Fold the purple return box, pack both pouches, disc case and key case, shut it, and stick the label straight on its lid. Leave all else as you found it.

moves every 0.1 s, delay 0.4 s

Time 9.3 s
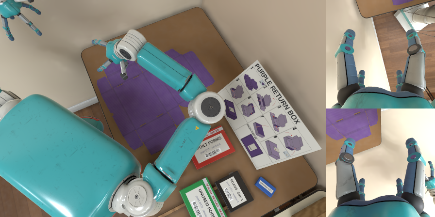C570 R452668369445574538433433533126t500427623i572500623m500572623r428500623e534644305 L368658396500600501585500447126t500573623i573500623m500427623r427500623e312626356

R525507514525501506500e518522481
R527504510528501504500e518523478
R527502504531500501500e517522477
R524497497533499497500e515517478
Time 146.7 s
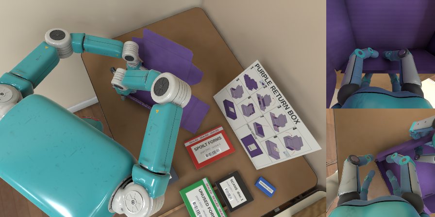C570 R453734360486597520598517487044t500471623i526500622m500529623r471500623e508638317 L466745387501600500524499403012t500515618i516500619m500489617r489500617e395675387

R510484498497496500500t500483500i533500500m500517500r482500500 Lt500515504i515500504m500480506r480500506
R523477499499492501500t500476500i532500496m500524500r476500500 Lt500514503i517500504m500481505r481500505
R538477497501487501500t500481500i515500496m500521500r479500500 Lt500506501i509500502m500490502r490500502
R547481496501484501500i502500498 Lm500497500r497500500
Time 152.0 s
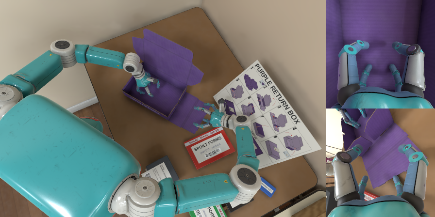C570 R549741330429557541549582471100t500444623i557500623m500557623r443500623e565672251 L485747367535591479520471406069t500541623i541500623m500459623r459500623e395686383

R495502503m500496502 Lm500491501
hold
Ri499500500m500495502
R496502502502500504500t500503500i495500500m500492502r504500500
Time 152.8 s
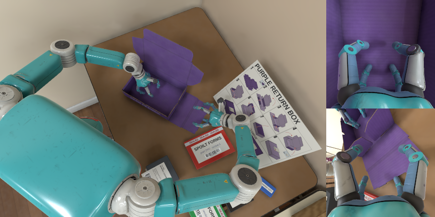C570 R548740331430558541550581471102t500444623i556500623m500559622r443500623e565671252 L485747367535591480520471406069t500541623i541500623m500459623r459500623e395686383

R497500502503499505500 L499512499m500489501
R496499502502500504500 Lr492500502
Rt500507499i493500499m500484500r507500499
R495499503501499503500t500508500i491500499m500482500r508500500
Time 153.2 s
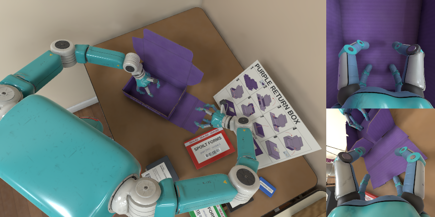C570 R549740330426552543544586474094t500450623i547500623m500557622r452500623e565674251 L485747367535591480520471406069t500541623i541500623m500459623r459500623e395686383

Rt500508499i490500498m500479499r509500499 Lr492500501
R495499503t500498500i505500500m500491501r496500500 Lm500488500
Rm500491501 Lr491500501
Rm500490501
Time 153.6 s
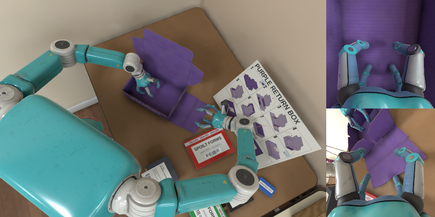C570 R550740330425550544543587475088t500454623i544500623m500555623r456500623e564675251 L485747367535591479520471406069t500541623i541500623m500459623r459500623e395686383

Rt500501500i501500500m500493501r499500500 Lm500488501r491500502
Rm500492501
Rm500493501 Lm500487501
Ri499500500m500493501
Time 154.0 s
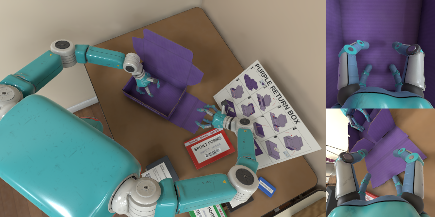C570 R550741330425549544542587475087t500454623i545500623m500555622r455500623e564676251 L485748367535591479520471406069t500541623i541500623m500459623r459500622e395686383

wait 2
Ri499500500m500497501r501500500 Lr490500503
R496499502t500511499i484500498m500481501r516500498 Lm500486502
R497499502t500525494i465500489m500460494r535500489
R497498502t500536485i452500475m500442480r548500475
R494496504t500491501i512500502m500489500r488500502
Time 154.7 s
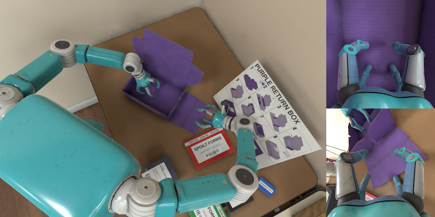C570 R550740330425549544542587475087t500456623i545500623m500556622r455500623e564676251 L485748367535591479520471406069t500541623i541500623m500459622r459500622e395686383

R490494506t500478506m500506503 Lm500486501r490500502
R497493502m500522507
R499491501t500491502m500512502r485500503
R498490502
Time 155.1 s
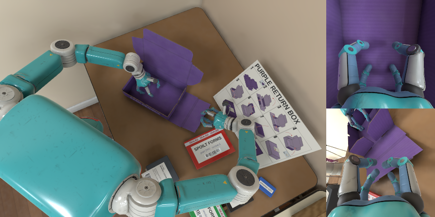C570 R550740329425549544542587475023t500485614i507500610m500521616r493500610e564675251 L485747367535591480520471406069t500541623i541500623m500459623r459500623e395686383

R496489503 Lr489500501
R495489504m500501500
R493489505 Lm500485500
R493489505
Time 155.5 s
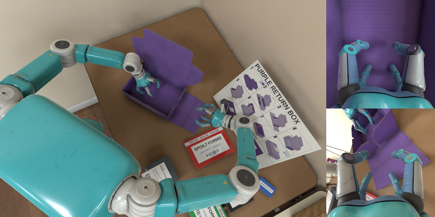C570 R548737331424547544541588476068t500459623i540500623m500540623r460500623e565674251 L485747367535591479519471406069t500541623i541500623m500459623r459500623e395686383

R492490505
R491490506
R493493505
R497497503
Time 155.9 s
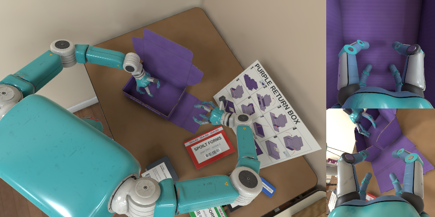C570 R545732332424547544541588476070t500458623i541500623m500542623r459500623e565672250 L485747367535591480520471406069t500541623i541500623m500459623r459500623e395686383

hold
hold
hold
Lr488500502
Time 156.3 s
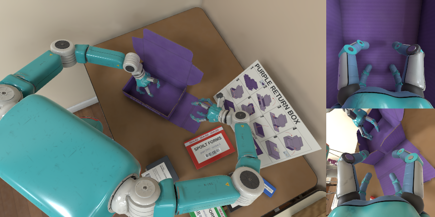C570 R542729334424547544541588476070t500458623i541500623m500542623r459500623e566669250 L485747367535591479519471406069t500541623i541500623m500459623r459500623e395686383

hold
R501501501
hold
Lm500484501
Lr488500501
hold
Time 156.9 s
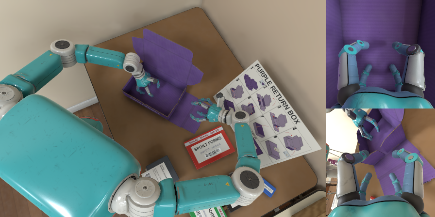C570 R542729334424547544541588476070t500458623i541500623m500542623r459500623e566670250 L485747367535591479519471406069t500541623i541500623m500459623r459500623e395686383

R501500500t500495500i505500500m500505500r495500500 Lm500484500
R505502498499500499500t500487500i514500500m500513500r486500500
R510504495499500497500t500486500i515500500m500514500r485500500e501495500
R516507492498500495500
R519510491497500495500i505500500 Lr488500502
R516514492497500496500 Lm500484501
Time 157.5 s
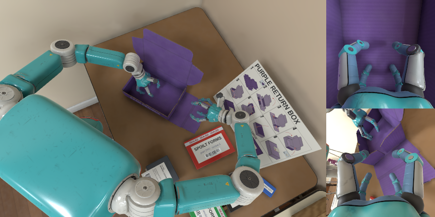C570 R542729334424547544541588476072t500457623i542500623m500542623r458500623e566670250 L485747367535591480520471406069t500541623i541500623m500459623r458500623e395686383

R510516495497500496500
R504516498
R501515500
R499512502500500499500
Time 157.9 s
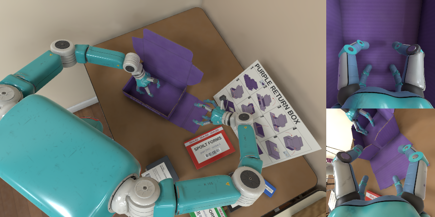C570 R547732332426552543545585474098t500444623i556500623m500555623r444500624e566668250 L485748367535591479519471406070t500541623i541500623m500458623r458500623e395686383

R497509503
R495504503 Lr487500502
R494502503500500501500m500503500
R494501503m500505500
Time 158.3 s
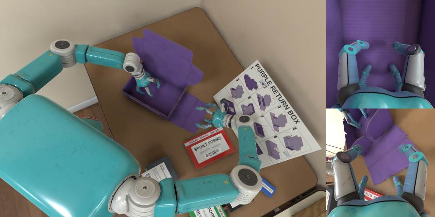C570 R550739329428557541549582471099t500443623i557500623m500556623r443500623e565671251 L485747367535591479519471406070t500541623i541500623m500458623r458500623e395686383

R493501504m500505500 Lm500484501
R493502504m500505500
R493503504501500502500m500504501
hold
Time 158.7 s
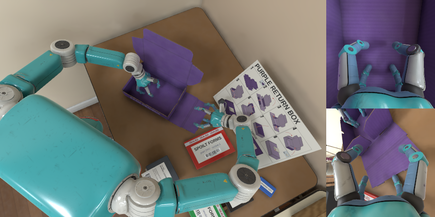C570 R549742330429557541550582471096t500443623i557500623m500553623r443500623e565673252 L485747367535591480519471406070t500541623i541500623m500458623r458500623e395686383

hold
R496503502502499505500t500501500i499500500m500499501 L499512499
R497502501504499508500t500507500i490500500m500488501r509500500
R498502501505499508500r510500500
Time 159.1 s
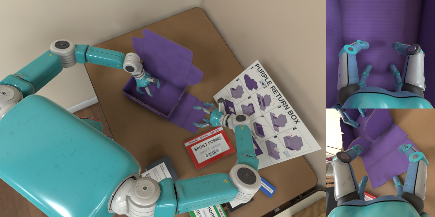C570 R548741331430558541550581471100t500443623i557500623m500557622r443500623e565672252 L485747367535591480519472406070t500541623i541500623m500458623r458500623e395686383

R497501502504499507500
R496500502503500506500t500502500
R496499503503500506500 Lm500484500
hold
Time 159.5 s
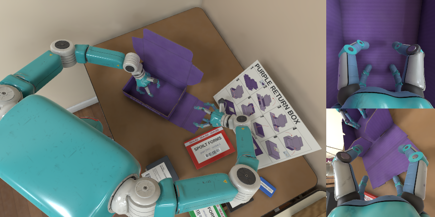C570 R549741331429556542548583471099t500444623i556500623m500556622r444500623e565673252 L485747367535591480519471406070t500541623i541500623m500458623r458500623e395686383

R495500503t500507500i492500500m500484501r507500500
Rt500508499i491500499m500482500r509500499
Rt500508499i490500499m500480499r510500499
Rt500497500i505500500m500494501r495500500
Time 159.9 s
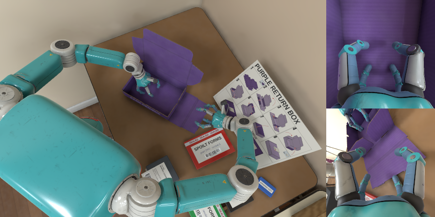C570 R550741330425550544543587475090t500450623i547500623m500553622r453500623e564676251 L485747367535591480519471406070t500541623i541500623m500458623r458500623e395686383

Rm500494501
Lm500485500r488500501
Rt500501500i501500500r499500500
R495499503m500493501
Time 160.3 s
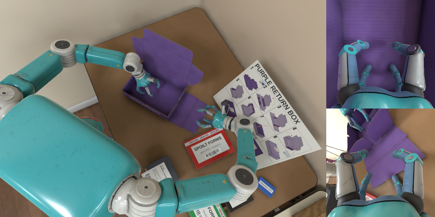C570 R550741330425549544542587475080t500458623i539500622m500551622r461500623e564676251 L485747367535591480519471406070t500541623i541500623m500458623r458500623e395686383

Rr502500500
Rm500493501
Rt500503500i497500500m500494501r503500500
Rt500501500i498500500m500497501r502500500
R496500502t500510499i485500498m500482500r515500498
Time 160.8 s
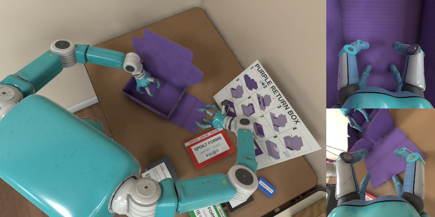C570 R550741330425549544542587475084t500456623i545500623m500553623r456500623e564676251 L485747367535591479519471406070t500541623i541500623m500458623r458500623e395686383

Rt500522495i469500491m500465494r531500491
Rt500529490i461500483m500452486r539500483
Rt500491501i512500502m500492501r488500502 Lm500486501
Lr489500502
Rm500518506 Lr490500502
Rt500493501
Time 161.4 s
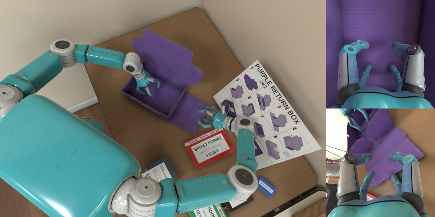C570 R551741330425549544542587475068t500467622i530500621m500548622r470500621e564677251 L485747367535591479519471406070t500541623i541500623m500458623r458500623e395686383

Lm500487501
R497495502 Lm500488501
R493490504501500501500
R493487505 Lr491500502
